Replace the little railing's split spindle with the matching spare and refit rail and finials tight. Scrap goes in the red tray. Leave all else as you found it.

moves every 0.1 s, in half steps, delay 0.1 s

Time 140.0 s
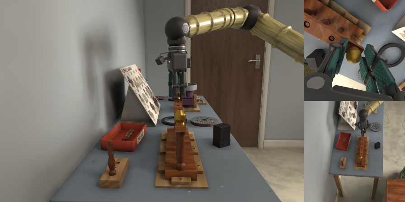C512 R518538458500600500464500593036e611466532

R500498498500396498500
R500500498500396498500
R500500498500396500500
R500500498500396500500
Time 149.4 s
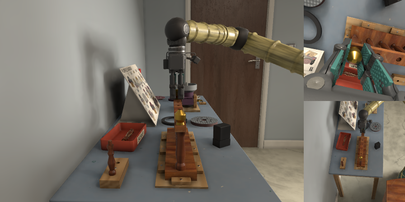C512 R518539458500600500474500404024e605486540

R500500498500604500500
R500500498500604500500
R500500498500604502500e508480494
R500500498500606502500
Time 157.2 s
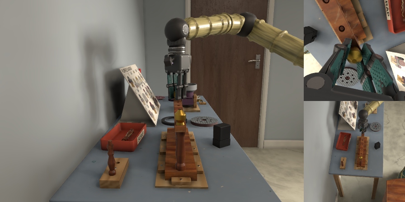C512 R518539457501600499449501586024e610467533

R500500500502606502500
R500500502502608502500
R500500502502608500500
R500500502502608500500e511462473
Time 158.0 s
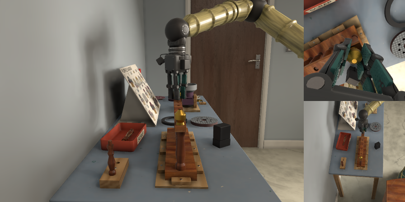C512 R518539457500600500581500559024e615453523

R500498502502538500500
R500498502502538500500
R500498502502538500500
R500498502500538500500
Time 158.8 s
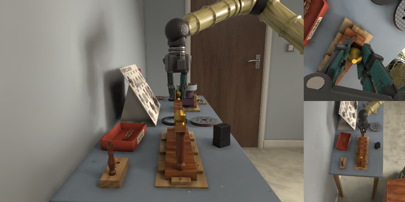C512 R518539457500600500598500522024e616448518

hold
hold
R500500500500496500536
hold
hold
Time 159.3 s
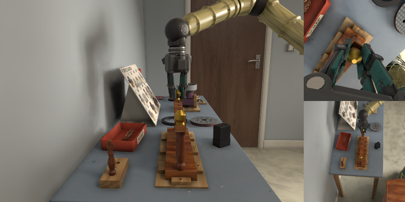C512 R518539457500600499597500525028e616449519

hold
hold
hold
R500498498
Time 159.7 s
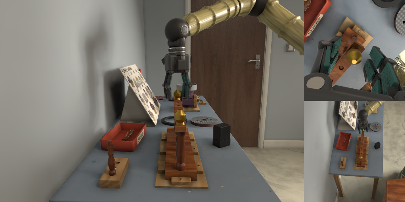C512 R518539457500600499597500526060e616449519

R500490500506494504500
R500480500512488509500
R500470500516482511500
R500468498519478513500
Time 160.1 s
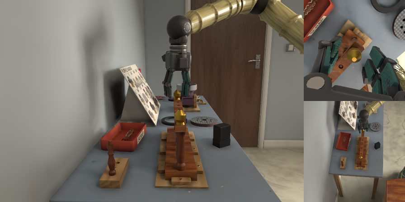C512 R518536457496600505595502532060e617447518

R506468498521476513500
R514466495523476515500
R524464491523476515500
R535462488521476515540
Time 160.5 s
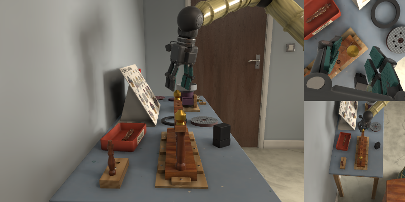C512 R521528457481596521586506551060e624438512

R545462484521476515540
R551462482521476513540
R555468481521476513525e550476498
R555476481521476513500e537498524
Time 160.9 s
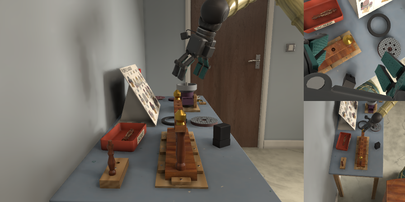C512 R530521453468590530575505565110e633432511

R549480484521476513500e522514535
R541484486521476513500e514518535
R531488487517480513500e504522534
R520492491514484509500e494524532
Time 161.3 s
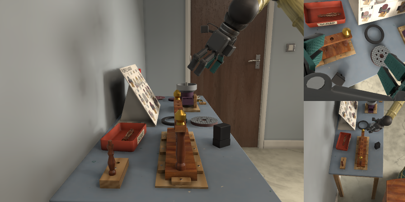C512 R541517450451579537561501580112e640435519

R508496496508492504500e491516520
Re496508506
hold
hold
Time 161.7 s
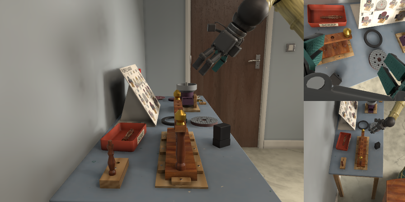C512 R542516449448577538558499582112e639437521

R500500500
hold
hold
hold
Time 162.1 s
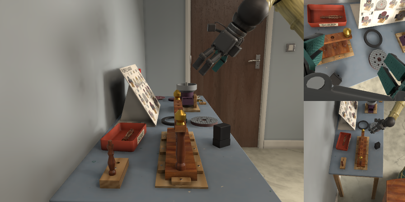C512 R542516449448577538558499582112e639437521

hold
hold
hold
hold
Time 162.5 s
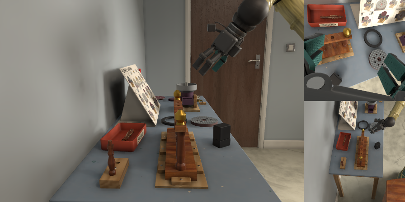C512 R542516449448577538558499582112e639437521

done
